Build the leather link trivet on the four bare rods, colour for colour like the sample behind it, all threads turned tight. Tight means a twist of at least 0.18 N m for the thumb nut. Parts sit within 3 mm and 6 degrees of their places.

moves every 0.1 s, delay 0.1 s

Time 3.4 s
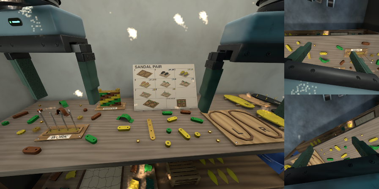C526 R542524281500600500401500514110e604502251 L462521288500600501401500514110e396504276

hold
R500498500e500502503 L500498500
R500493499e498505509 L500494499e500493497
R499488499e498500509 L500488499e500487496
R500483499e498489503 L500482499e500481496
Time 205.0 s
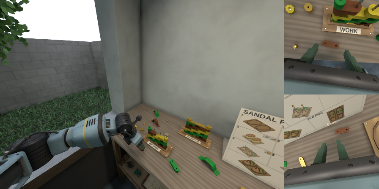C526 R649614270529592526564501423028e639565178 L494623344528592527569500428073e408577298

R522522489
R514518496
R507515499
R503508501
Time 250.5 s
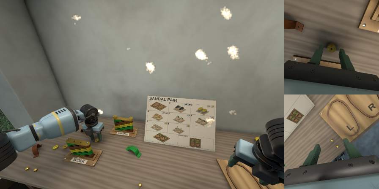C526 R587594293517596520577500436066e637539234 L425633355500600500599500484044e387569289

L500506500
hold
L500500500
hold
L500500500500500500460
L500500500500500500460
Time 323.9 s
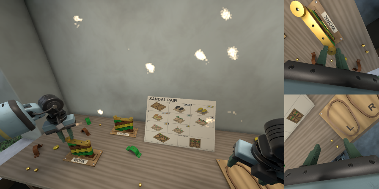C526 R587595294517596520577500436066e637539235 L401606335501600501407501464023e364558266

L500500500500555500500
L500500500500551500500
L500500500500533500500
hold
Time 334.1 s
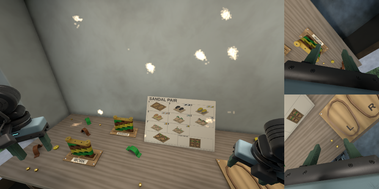C526 R587595294517596520577500436066e637539235 L404584302500600502412501453060e355550245

hold
hold
hold
hold
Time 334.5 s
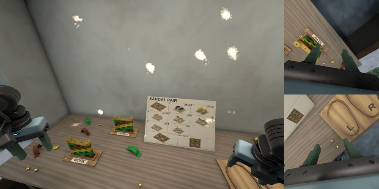C526 R587595294517596520577500436066e637539235 L404584302500600502412501453060e355550245

done
